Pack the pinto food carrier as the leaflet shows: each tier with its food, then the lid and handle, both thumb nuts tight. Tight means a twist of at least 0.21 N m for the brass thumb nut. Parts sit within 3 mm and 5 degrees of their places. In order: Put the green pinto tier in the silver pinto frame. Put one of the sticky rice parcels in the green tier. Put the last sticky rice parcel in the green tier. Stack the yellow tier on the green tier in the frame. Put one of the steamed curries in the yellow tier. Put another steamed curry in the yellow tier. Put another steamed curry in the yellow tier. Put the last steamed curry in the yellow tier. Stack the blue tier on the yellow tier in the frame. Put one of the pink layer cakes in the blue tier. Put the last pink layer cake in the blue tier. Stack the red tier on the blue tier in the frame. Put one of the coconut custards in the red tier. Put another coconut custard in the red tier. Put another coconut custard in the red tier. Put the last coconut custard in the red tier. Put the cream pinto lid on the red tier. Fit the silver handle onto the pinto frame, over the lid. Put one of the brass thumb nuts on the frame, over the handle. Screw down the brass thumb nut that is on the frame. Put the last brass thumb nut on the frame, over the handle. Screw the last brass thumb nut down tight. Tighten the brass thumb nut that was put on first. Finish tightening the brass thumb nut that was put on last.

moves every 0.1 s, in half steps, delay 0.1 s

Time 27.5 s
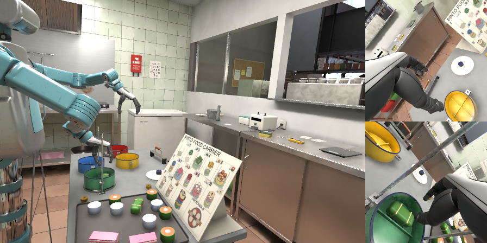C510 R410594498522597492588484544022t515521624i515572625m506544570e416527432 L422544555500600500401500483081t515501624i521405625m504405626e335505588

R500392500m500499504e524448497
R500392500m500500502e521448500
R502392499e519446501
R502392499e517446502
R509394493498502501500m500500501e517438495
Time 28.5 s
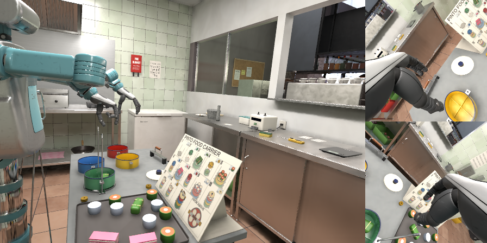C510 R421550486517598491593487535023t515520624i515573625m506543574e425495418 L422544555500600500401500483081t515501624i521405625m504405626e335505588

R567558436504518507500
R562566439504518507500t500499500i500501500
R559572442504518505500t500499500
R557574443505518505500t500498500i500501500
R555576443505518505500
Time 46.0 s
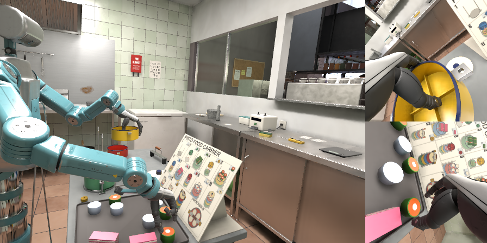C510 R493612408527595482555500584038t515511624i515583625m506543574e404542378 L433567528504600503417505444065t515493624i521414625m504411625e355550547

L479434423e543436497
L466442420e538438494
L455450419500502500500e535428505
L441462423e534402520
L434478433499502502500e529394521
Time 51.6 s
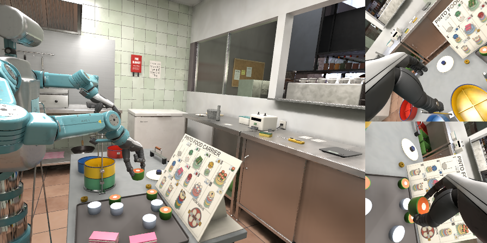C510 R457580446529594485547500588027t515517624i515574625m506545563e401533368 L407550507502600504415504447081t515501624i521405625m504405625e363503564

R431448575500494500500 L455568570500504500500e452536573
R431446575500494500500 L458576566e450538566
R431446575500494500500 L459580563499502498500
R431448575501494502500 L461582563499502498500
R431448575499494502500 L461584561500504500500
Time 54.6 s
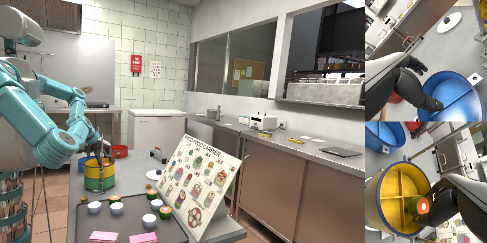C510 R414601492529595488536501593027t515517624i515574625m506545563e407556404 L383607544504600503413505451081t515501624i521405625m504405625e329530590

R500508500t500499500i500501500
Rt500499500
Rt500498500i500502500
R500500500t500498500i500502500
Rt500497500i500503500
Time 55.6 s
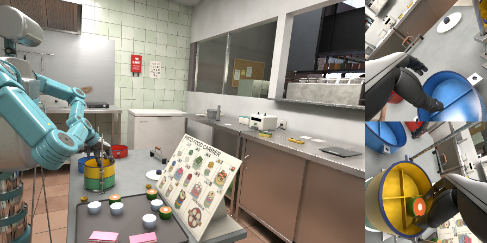C510 R414599492529595488536500593033t515513625i515579625m506543569e407555404 L383607544504600503413505452081t515501624i521405625m504405625e329530590

R500398500m500501504
R500392500
R500392500e535456530
R502392499
R504390499500502500500
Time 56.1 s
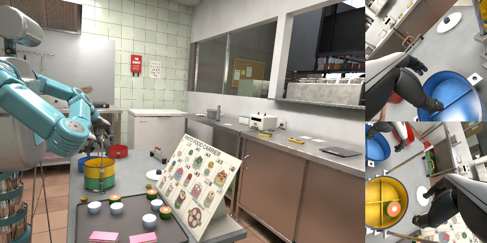C510 R414568492530595489536500593033t515514625i515579625m506544574e416544410 L383607544504600503413505451081t515501624i521405625m504405625e329530590

R509392495501506502500
R519404486501510504500t500499500i500501500e530440517
R540448470502518508500e517458479
R563496456503528512500e498488447
R573530449505534511500e485508430
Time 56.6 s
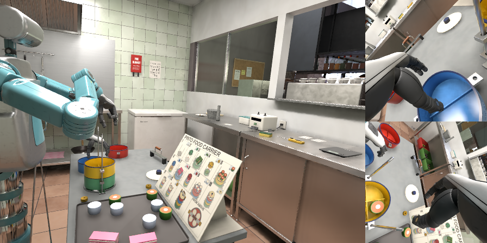C510 R422551486523596487548501588034t515513625i515580625m506544574e421534408 L383607544504600503413505452081t515501624i521405625m504405625e329530590

R573544449507534511500i500501500
R573550449509534510500
R573552449511534509500t500499500
R572554447511534509500
R572552447511534509500i500501500
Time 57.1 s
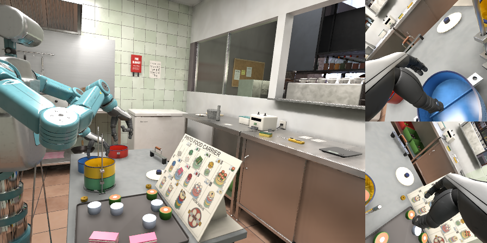C510 R439562474510599489570500571034t515513625i515581625m506544574e416537394 L383607544504600503413505452081t515501624i521405625m504405625e329530590

R572552447510534508500
R572554447510534508500t500499500
R572556445512534505500
R570554445512534505500
R571554447514534505500
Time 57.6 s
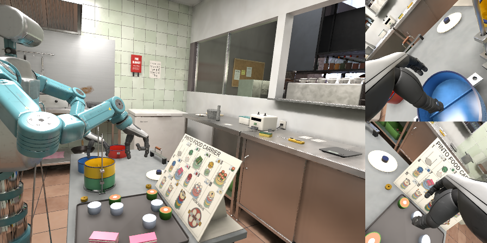C510 R458577460501600498589501545036t515512625i515582625m506544574e410539383 L383607544504600503413505452081t515501624i521405625m504405625e329530590

R571554447514534505500t500499500i500501500
R570556445513534503500
R570554445513534501500i500501500e494510500
R571556447513534501500e498512507
R569558448513534501500
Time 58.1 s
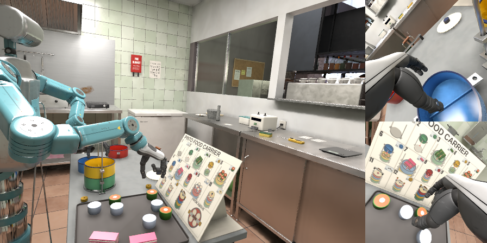C510 R477591446498599510599500516037t515511625i515583625m506544574e407542381 L383607544504600503413505452081t515501624i521405625m504405625e329530590

R559570457512530499500
R546578464510524499500t500499500
R528574480506514498500
R511558493
R501534502
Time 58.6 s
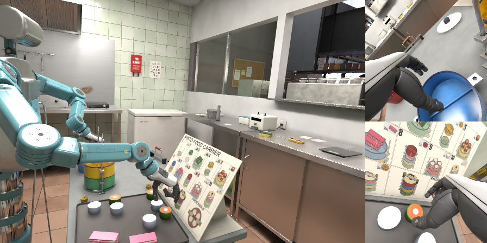C510 R489611437500598519600501495038t515510625i515583625m506544574e406549387 L383607544504600503413505451081t515501624i521405625m504405625e329530590

hold
hold
hold
hold
R501514502
R501528502t500504500i500496500m500500499
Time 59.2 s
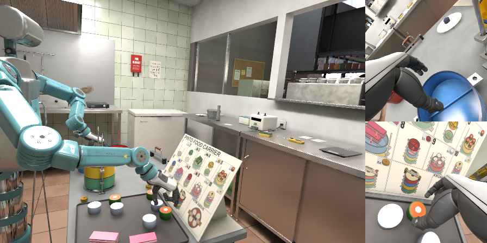C510 R489612437501598519600500495038t515510625i515583625m506544574e406550388 L383607544504600503413505451081t515501624i521405625m504405625e329530590

R500532500t500502500i500499500m499500500
R500528500t500503500i500497500m500499500
R500518500t500501500i500498500m500500501
R500508500t500504500i500495500
Rt500504500i500495500
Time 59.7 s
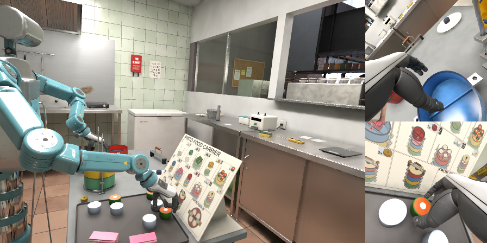C510 R489619437501598519600500495033t515513625i515579625m506543574e405552391 L383607544504600503413505451081t515501624i521405625m504405625e329530590

Rt500504500i500495500
Rt500504500i500495500
Rt500501500i500498500
Rt501505499i501494499m500500498
Rt501509498i501491498m500500497
Rt501511498i501490498m500500497
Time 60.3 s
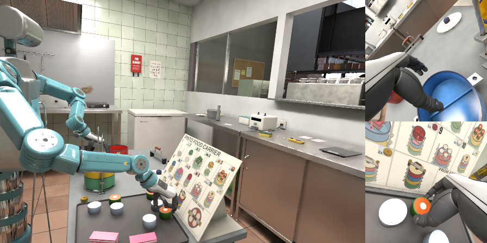C510 R489619437501598519600500495028t515516625i515574625m506544574e405552391 L383607544504600503413505451081t515501624i521405625m504405625e329530590

Rt501512498i501489498m500500497
R500496500m500500497
R500474500m500500497
R497448503500498500500t500511499m500500497
R481424515500492500500
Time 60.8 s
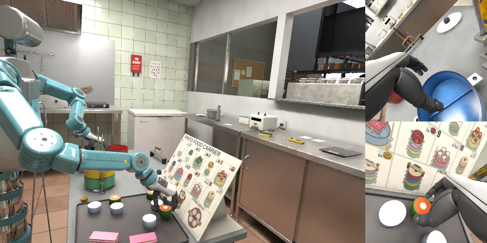C510 R489616437501598519600500495027t515517624i515574625m506544569e405552390 L383607544504600503413505451081t515501624i521405625m504405625e329530590

R467414532500484500500m500500497e501466460
R454416544500476500500
R444424553501472502500m500500497
R441428558501470502500
R441428558501470502500
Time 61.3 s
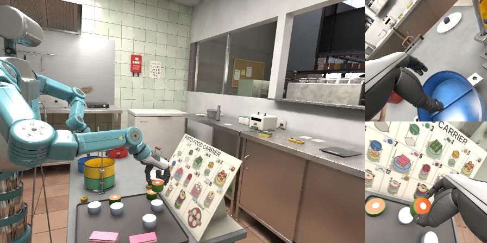C510 R477593449497598519599499516027t515517624i515574625m506544564e406543381 L383607544504600503413505451081t515501624i521405625m504405625e329530590

R439428556501470502500m500501498
R439428556501470502500
R437432557500468500500
R433434558500468500500
R429440557501468502500
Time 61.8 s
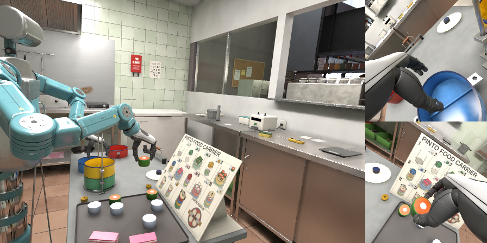C510 R462576462493598517592499540027t515517624i515574625m506545562e408540380 L383607544504600503413505451081t515501624i521405625m504405625e329530590

R426442556501468502500
R421446553501468502500
R419450551501468502500e519490524
R415456553500468500500e520492528
R412460551500466500500
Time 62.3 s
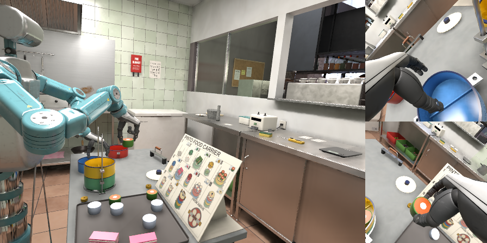C510 R441562476488598515576500565027t515517624i515574625m506545562e412537385 L383607544504600503413505451081t515501624i521405625m504405625e329530590

R410462550501466502500
R409466548501468502500
R409468546500468500500
R407470546500468500500
R405474545501468502500
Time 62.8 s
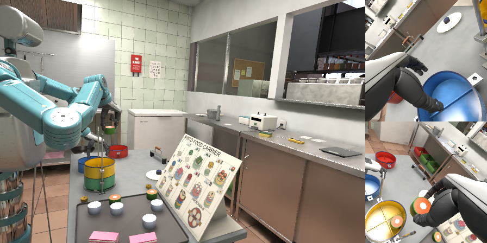C510 R414552490484598510551500586027t515517624i515574625m506545562e418537400 L383607544504600503413505451081t515501624i521405625m504405625e329530590

R408478542501470502500
R424482533500476500500
R442486524500482500500
R468494513501490502500
R491498505501496502500
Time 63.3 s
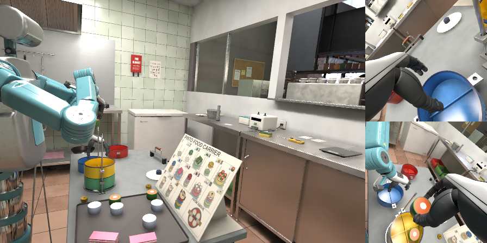C510 R396547498483598506534500594027t515517624i515574625m506545562e420537412 L383607544504600503413505451081t515501624i521405625m504405625e329530590

hold
hold
R500532500
R500564500
R500588500
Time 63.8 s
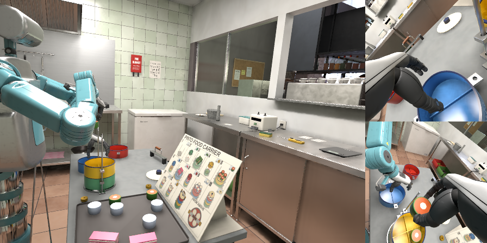C510 R396554498482598506533500594027t515517624i515574625m506545562e418541411 L383607544504600503413505451081t515501624i521405625m504405625e329530590

R500600500
R500606500
R500604500
R500604500
R500604500
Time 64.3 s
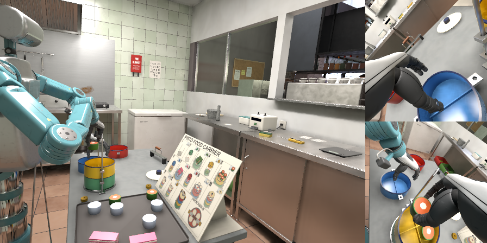C510 R396579498482598506533500594027t515517624i515574625m506545562e411551404 L383607544504600503413505452081t515501624i521405625m504405625e329530590

R499600498
R499590498
R500566500
R500540500499500498500t501508499i500492499
R500520500t500503500i500497500
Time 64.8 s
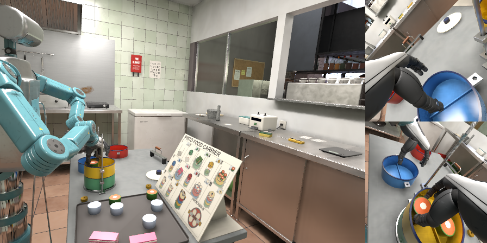C510 R396601498482598506533500594027t515517624i515574625m506545562e402559399 L383607544504600503413505451081t515501624i521405625m504405625e329530590

R500508500t500499500i500501500
Rt500499500
Rt500498500i500502500
R500500500t500498500i500502500
Rt500497500i500503500
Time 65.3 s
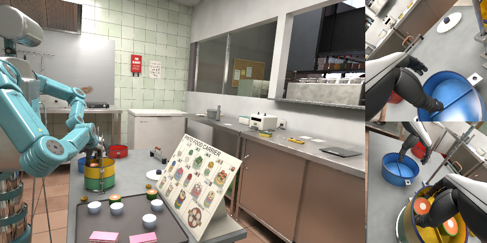C510 R396603498482598506533500595031t515515625i515576625m506545562e402560399 L383607544504600503413505451081t515501624i521405625m504405625e329530590

R500496500t500498500m500499502
R500466500t500499500i500502500m500499506e515486502
R500432500e526476505
R500406500t500501500m500500506
R500394500m500500506
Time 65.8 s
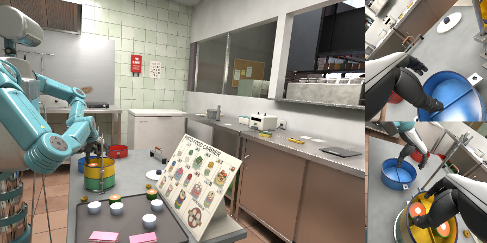C510 R396593498482598506533500594034t515513625i515579625m506544568e404557400 L383607544504600503413505452081t515501624i521405625m504405625e329530590

R500388500m500500505
R500386500
R502386499m500500502
R510388497501502502500i500501500
R528398490501510502500
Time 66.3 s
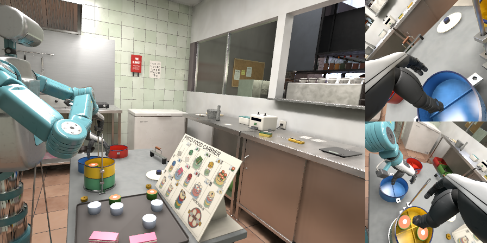C510 R397560498482598507533500594033t515514625i515579625m506544574e416545408 L383607544504600503413505451081t515501624i521405625m504405625e329530590

R553414481499518502500t500499500
R579454470499526502500
R596494463501532502500i500501500
R600528462501536502500
R598546465502536499500t500499500
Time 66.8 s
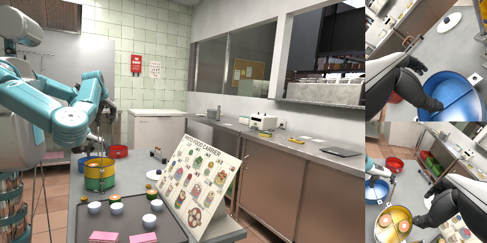C510 R415550491482598510553501585034t515513625i515580625m506544574e419537403 L383607544504600503413505452081t515501624i521405625m504405625e329530590

R594558466502536499500
R590564465500536500500i500501500
R586568466500536500500
R584568466502536499500t500499500i500501500
R583570469502536499500e482514480
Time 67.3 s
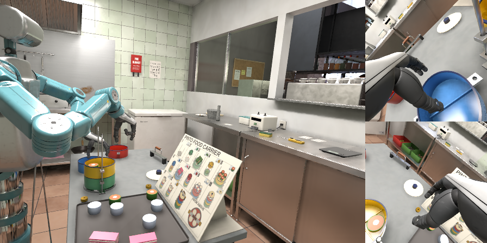C510 R441568481486598517579501561035t515512625i515582625m506544574e412542390 L383607544504600503413505452081t515501624i521405625m504405625e329530590

R583572469502536499500t500498500i500501500
R581574469502534499500
R579574470502534499500i500501500
R576578473502534499500
R570584475502530499500t501500500
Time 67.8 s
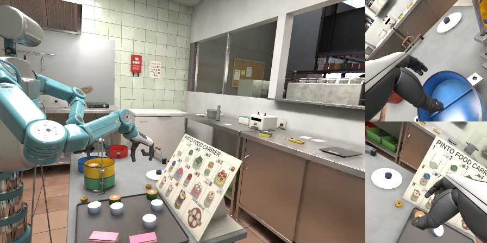C510 R461586474491597522593501536037t514511625i515583625m506544574e409546389 L383607544504600503413505451081t515501624i521405625m504405625e329530590

R555594481502522499500
R536600488501516498500
R517588495501510498500
R504568501
R501538502
